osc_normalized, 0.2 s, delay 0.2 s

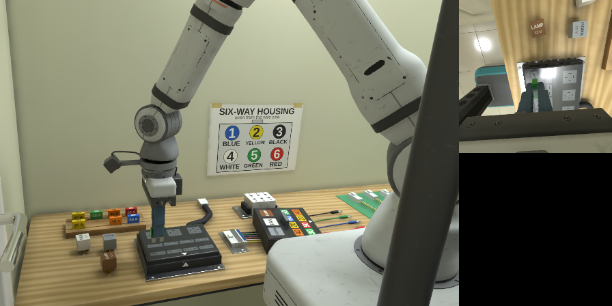R 362 345 91, 0 -1 -100, 100 0 0, 8. Base. Camera -357 488 488, 89 -35 -30, -35 -93 7

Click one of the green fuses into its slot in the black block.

[-0.001, 0.000, -0.004, 0.000, 0.000, 0.000, 1.00, 0.000, 0.000, 0.000]
